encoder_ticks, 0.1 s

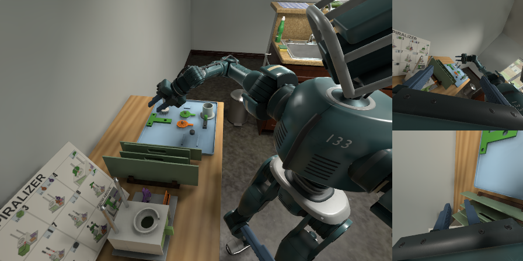R joints 124 108 -113 139 47 -82 -41, 375 -470 252, 63 -41 -66, -68 12 -72, 32. L joints 57 32 -14 88 -58 86 -18, 483 135 423, -7 -99 -10, -91 2 42, 110. Torso joints 453. Base. Camera 537 190 715, -35 -66 -66, -89 46 1
3454,3274,766,3632,2583,1112,1577,32,2692,2410,1884,3048,1386,3024,1840,110,453,0,0,2048

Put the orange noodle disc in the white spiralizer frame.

3425,3403,841,3628,2646,1128,1238,32,2694,2410,1884,3048,1386,3024,1841,110,452,0,0,2048
